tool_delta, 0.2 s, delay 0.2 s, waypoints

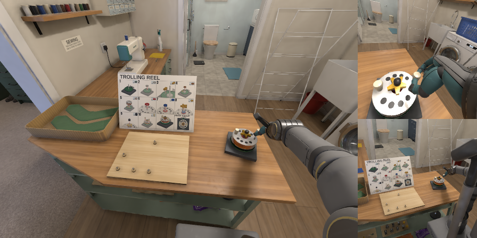R 346 448 440, -28 87 41, 83 0 55, 6, tips 15 26 90, 15 51 91, 6 38 53. Base. Camera 566, 0 64 77, 100 0 0

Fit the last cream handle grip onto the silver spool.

R497501507500500499494t500510496i502489495m500500500 B501501499
